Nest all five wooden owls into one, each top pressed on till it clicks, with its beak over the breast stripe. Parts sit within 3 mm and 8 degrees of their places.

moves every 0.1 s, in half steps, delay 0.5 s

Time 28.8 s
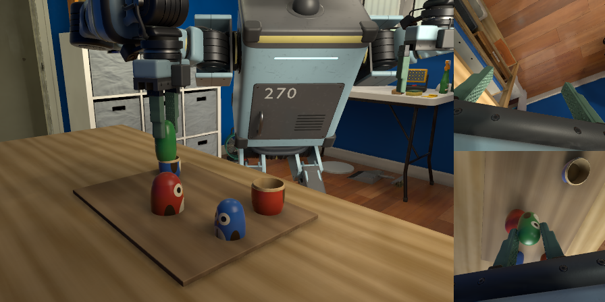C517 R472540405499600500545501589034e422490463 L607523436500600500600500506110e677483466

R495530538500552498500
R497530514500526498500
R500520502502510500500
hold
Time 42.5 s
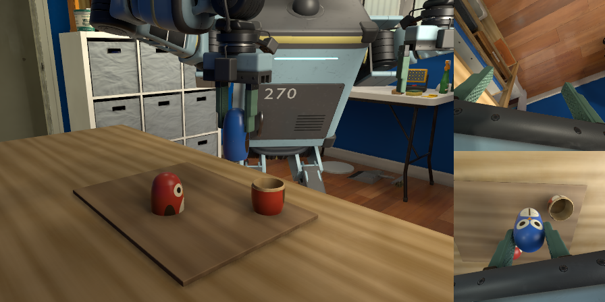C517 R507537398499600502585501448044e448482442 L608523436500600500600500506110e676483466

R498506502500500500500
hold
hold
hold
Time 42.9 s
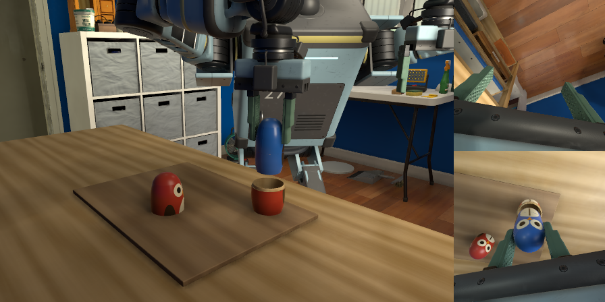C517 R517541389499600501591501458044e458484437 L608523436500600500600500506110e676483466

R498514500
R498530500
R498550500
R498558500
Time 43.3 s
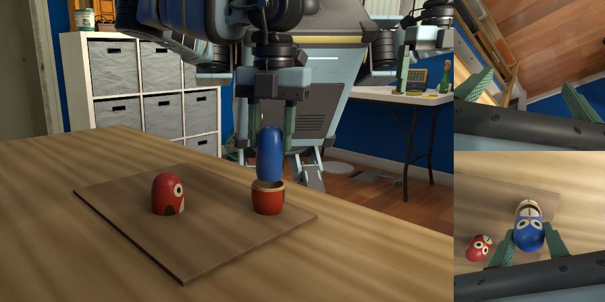C517 R517542389499600501591501458044e458484437 L608523436500600500600500506110e677483466

R500550500e503518495
R500532500500500500513
R502514500
hold
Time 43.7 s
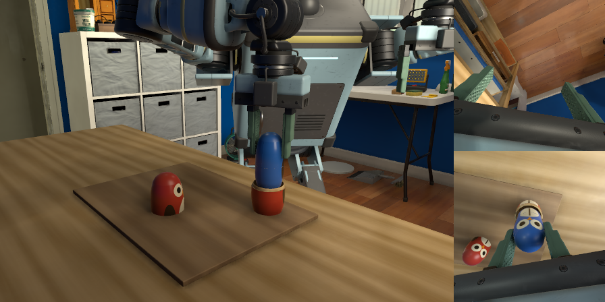C517 R517548389499600501591501458044e457487436 L607523436500600500600500506110e677483466

R500502500
hold
hold
hold
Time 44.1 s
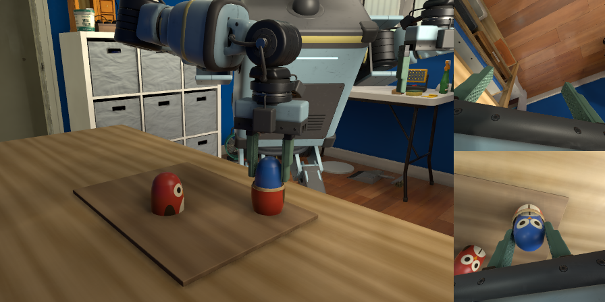C517 R517556389499600501591501458057e457490436 L608523436500600500600500506110e677483466

R500486500
R498470500
R494448501
R481436502500498500517
R448452502500494500500e464476523
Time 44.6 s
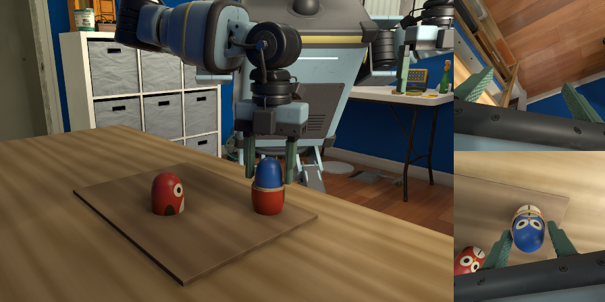C517 R517556389499600501591501458057e457490436 L607523436500600500600500506110e676483466

R413480503500492500500e439492533
R395498503500492500500e429504539
R395502503500492500500e433508540
R396502505500492500500e437510543
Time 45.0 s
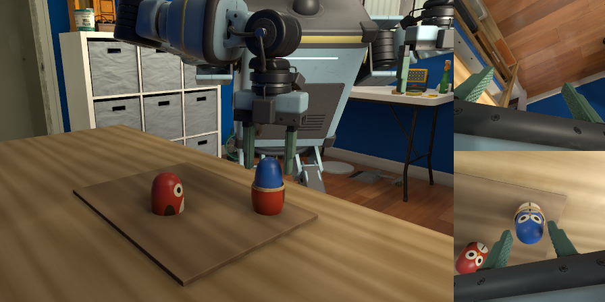C517 R516548389499600500591501458057e456486437 L607523436500600500600500506110e676483466

R398502505500492500500e443510542
R407512503500492502500
R424524501500492502500
R454532502
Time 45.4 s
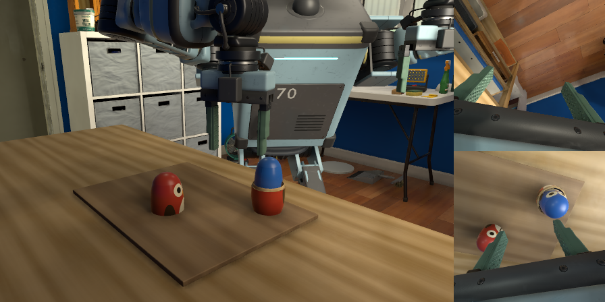C517 R500544390499600500593501463074e445485443 L607523436500600500600500506110e676483466

R484528500
R500516500
R500506500500500500500
R500500500
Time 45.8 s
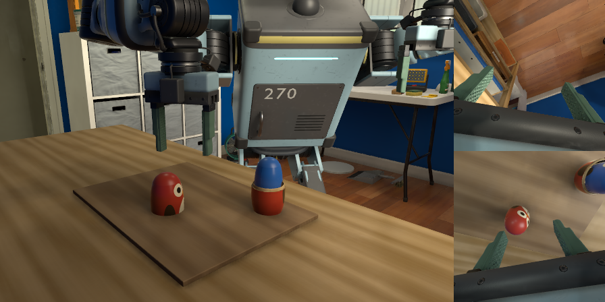C517 R477546391499600500595501469074e431489453 L607523436500600500600500506110e677483466

hold
R500502498
R500512500
R500528500
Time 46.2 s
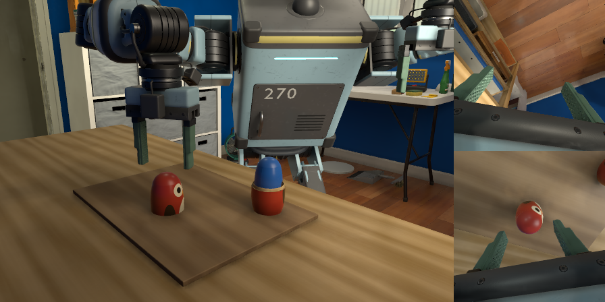C517 R473550391499600500596501471074e430491454 L608523436500600500600500506110e677483466

R500548500
R500558500e501516494
R502552500
R502534500
R500518500
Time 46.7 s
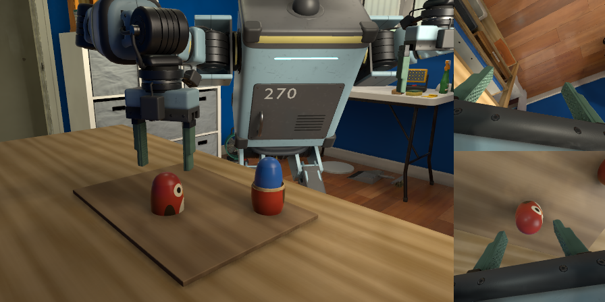C517 R473552391499600500596501471074e430491454 L608523436500600500600500506110e676483466

hold
hold
R500498500500500500460
R500500500500500500460
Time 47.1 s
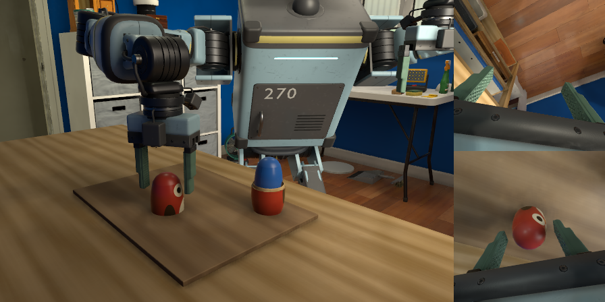C517 R473562391499600500596501471074e430495453 L607523436500600500600500506110e676483466

R500500500500500500460
R500500500500500500460
R500500500500500500490
R500500500500500500490
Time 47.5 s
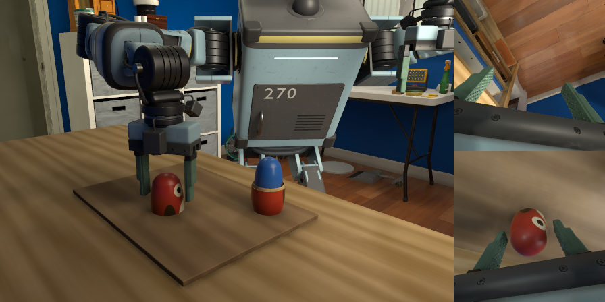C517 R473565391499600500596501471074e430496453 L607523436500600500600500506110e676483466

R500500500500500500490
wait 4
R500486500500498500500
R500470500500496500500
R500444500500488500500
R502420500500480500500
R510406502502474500500e508460500
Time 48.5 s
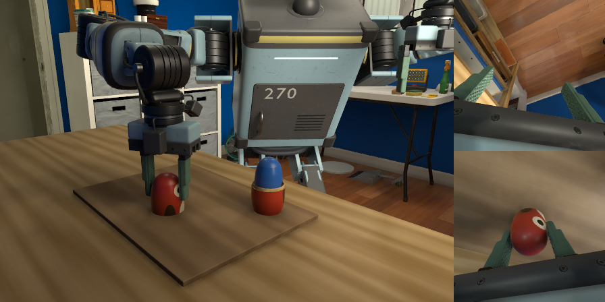C517 R473564391499600500596501471053e430496453 L607523436500600500600500506110e676483466

R522402501502468500500e515456495
R549416499500460500500e529462482
R577436497500452500500e542470471
R595466497500452500500e552482461
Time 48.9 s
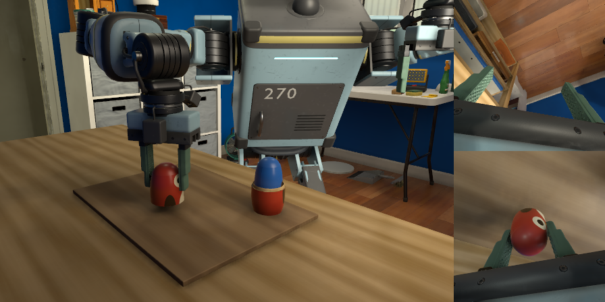C517 R473558391499600500597501475053e430494453 L607523436500600500600500506110e676483466

R603488497500454500500e559488458
R607498498500454500500e565490458
R605500497500456500500e567494460
R597506498500458500500e566502462
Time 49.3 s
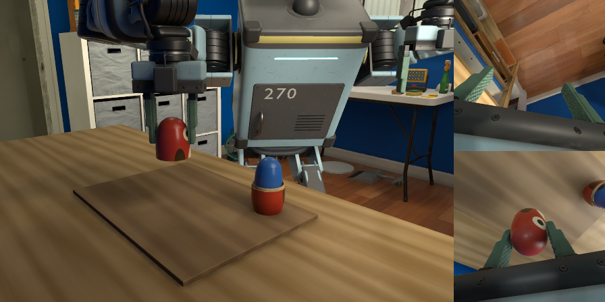C517 R478538391499600500600501499053e433486452 L607523436500600500600500506110e676483466

R585514497500462500500e558504470
R549524499500476498500
R516526500500490498500
R500518500
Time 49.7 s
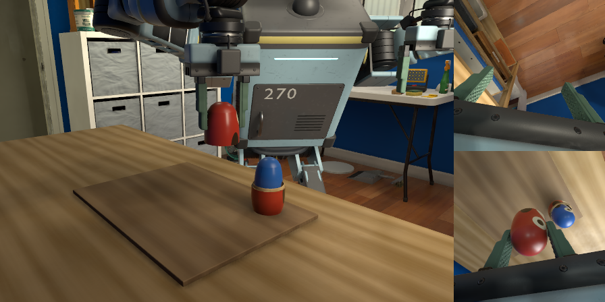C517 R500534390499600500594501534053e446482444 L607523436500600500600500506110e676483466

R498506500
hold
hold
R498510500
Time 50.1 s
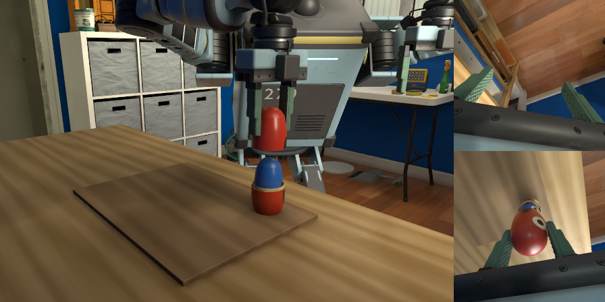C517 R517537390499600501582500558053e457484437 L608523436500600500600500506110e676483466

R498522500500502500500
R500538500
R500548498
R500548498
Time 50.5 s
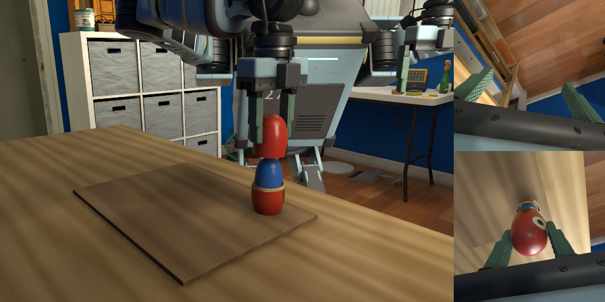C517 R517539390499600501582500558053e457484437 L608523436500600500600500506110e676483466

R500540500
R500528500
R500516500e502500500
R500506500
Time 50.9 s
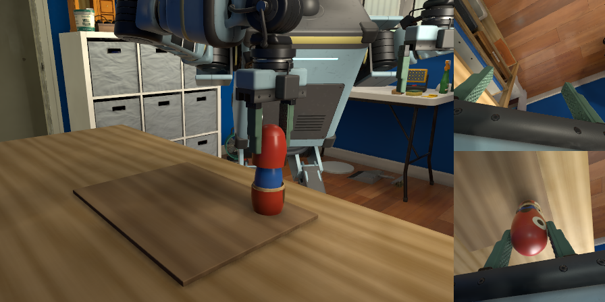C517 R517546390499600501582500557053e457488436 L607523436500600500600500506110e676483466

hold
hold
hold
R500504500
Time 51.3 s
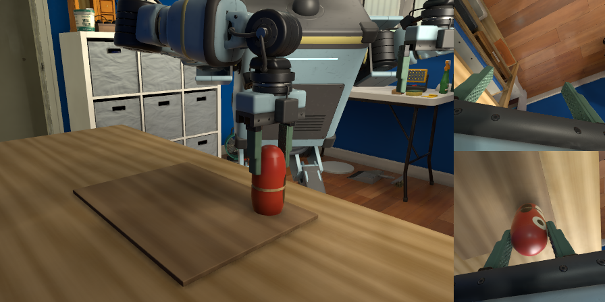C517 R517552390499600501582500557053e457491436 L607523436500600500600500506110e676483466

R500512500
R500516500
R500520500
R500524500
hold
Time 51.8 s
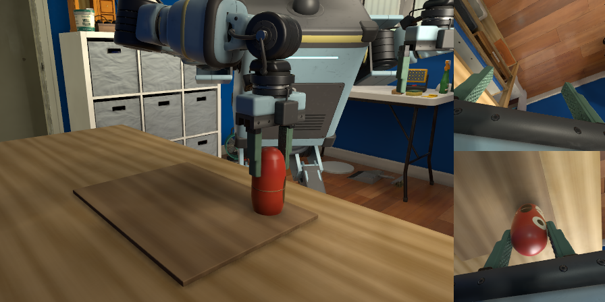C517 R517553390499600501582500557053e457490436 L607523436500600500600500506110e677482466

R498524500
R498522500
R498512500
R500502500
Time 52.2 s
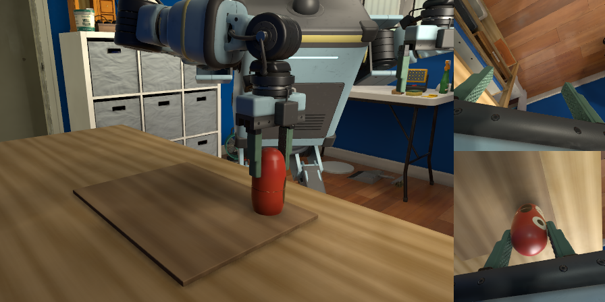C517 R517553390499600500582500557053e457491436 L607523436500600500600500506110e677482466

R500492500
R500484502
R500486500
R500494500
hold
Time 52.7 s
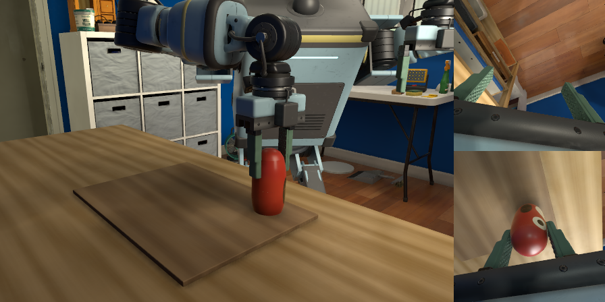C517 R517553390500600500582500557053e457491436 L608523436500600500600500506110e677483466

hold
hold
R500504500
R500508500
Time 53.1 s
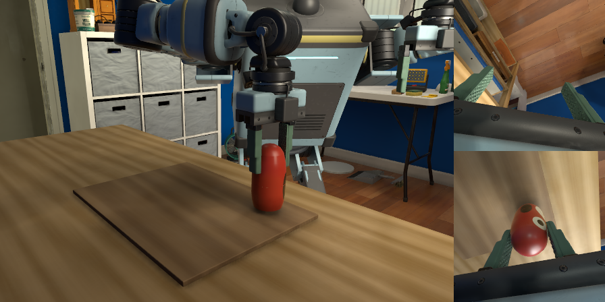C517 R517551390499600501582500557053e457490436 L607523436500600500600500506110e677482466

R500510500
R500510500500502500521
hold
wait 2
R500498500
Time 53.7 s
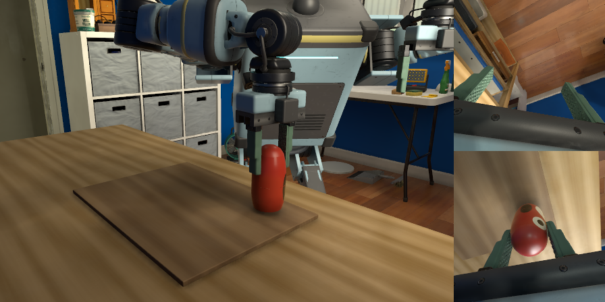C517 R517552390499600501582500557053e457491436 L607523436500600500600500506110e677482466

R500490500
R500478500
R500456500
R500436502e503462507
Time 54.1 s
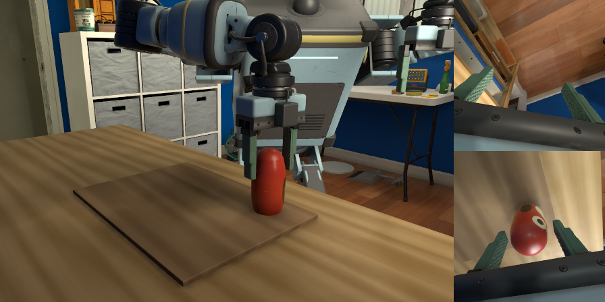C517 R517553390499600501582500557074e457491436 L607523436500600500600500506110e677482466

R503424513
R508420528
R512436544
R513456552
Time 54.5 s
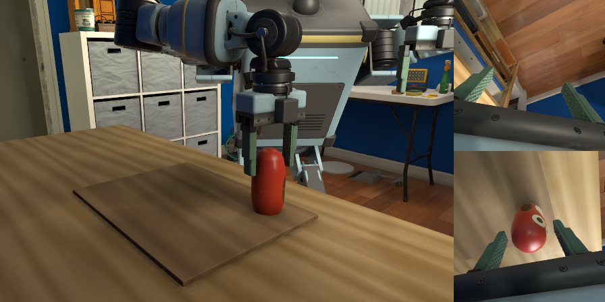C517 R517550390499600501583500557074e457489436 L607523436500600500600500506110e677482466

R511474543
R508486528
R503494513
hold
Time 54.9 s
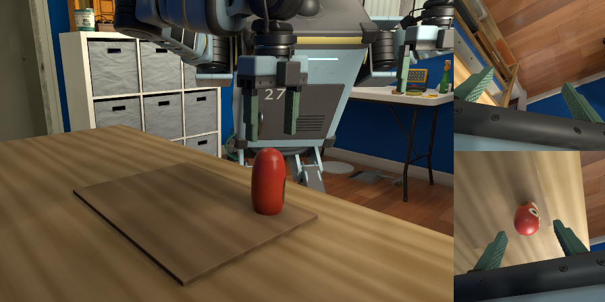C517 R518534394500600500583500556074e456481438 L608523436500600500600500506110e676483466

hold
hold
hold
hold
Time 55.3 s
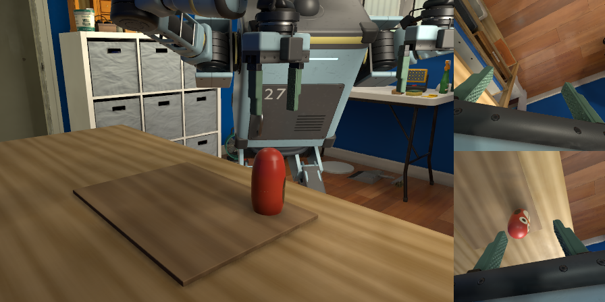C517 R520529402499600500583500556074e454479440 L607523436500600500600500506110e676483466

hold
hold
hold
hold
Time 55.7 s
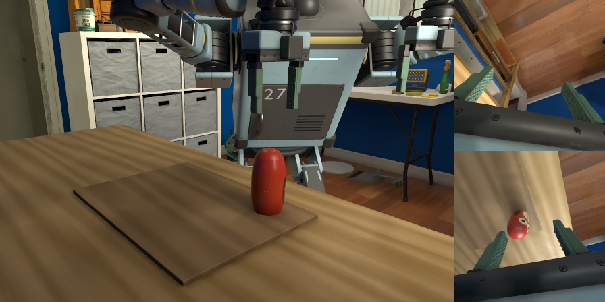C517 R520529402499600501583500556074e454479440 L607523436500600500600500506110e676483466

hold
hold
hold
hold
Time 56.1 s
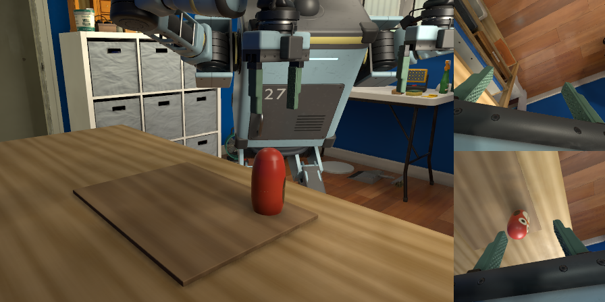C517 R520529402499600501583500556074e454479440 L607523436500600500600500506110e676483466

done
